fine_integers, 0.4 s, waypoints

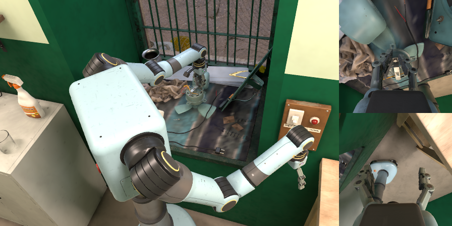R 517 -241 248, 0 0 -100, 0 -100 0, 104. L 536 494 134, 1 0 -100, 20 -98 0, 16. Camera -50 -677 1342, 21 65 -73, 90 -43 -12
51669,-24083,24808,31411,-1,6,10400,53645,49422,13390,-31250,-3157,-96,1587

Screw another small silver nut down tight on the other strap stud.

51641,-24089,24821,31414,-1,13,10400,53569,49231,13421,-31371,-363,-188,887
